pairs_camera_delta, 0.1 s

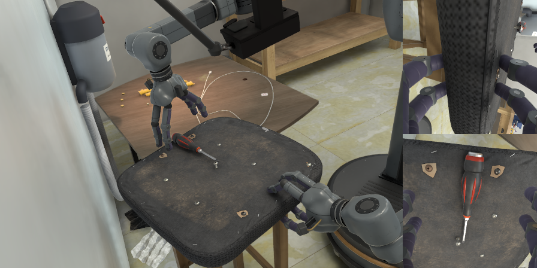R -60 -22 1134, 27 78 57, 62 -59 52, 150, tips 22 -84 177, 22 84 177, -22 84 177, -22 -85 177. L 219 177 979, -49 2 87, -38 -90 -20, 63, tips 22 45 175, 22 -37 175, -22 -36 175, -22 45 175. Camera 873, -14 -83 -54

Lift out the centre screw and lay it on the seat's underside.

R: position x=+0 y=+1 z=+0 grip=+2 thumb thumb_x=+1 thumb_y=-3 thumb_z=+0 index index_x=+0 index_y=+3 index_z=-1 middle middle_x=+0 middle_y=+3 middle_z=-1 ring ring_x=+0 ring_y=-3 ring_z=-1 | L: position x=+0 y=+1 z=+1 rotation rx=-1.0 ry=+0.8 rz=-0.1 grip=-15 thumb thumb_x=+0 thumb_y=-32 thumb_z=-9 index index_x=+1 index_y=+42 index_z=-15 middle middle_x=+1 middle_y=+42 middle_z=-18 ring ring_x=+0 ring_y=-49 ring_z=-15
